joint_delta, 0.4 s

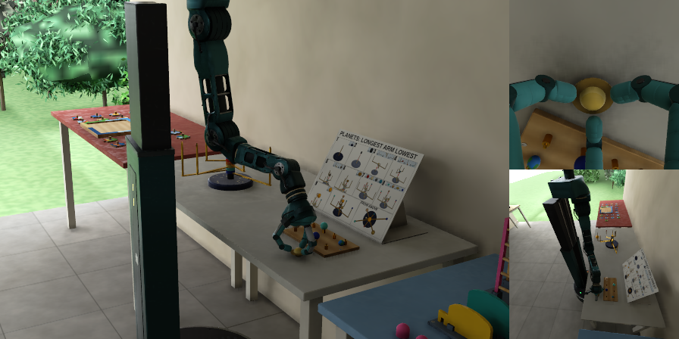R joints 61 2 82 -15 -46 -156, 242 -335 15, 0 0 -100, -20 98 0, 38, tips 0 -29 137, 23 14 137, -23 13 137. Torso joints 772. Base. Camera -468 -1933 769, 32 90 -28, 94 -34 0

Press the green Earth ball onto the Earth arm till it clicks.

R500497520504484494505t500498501i503502500m497502500 B500500500
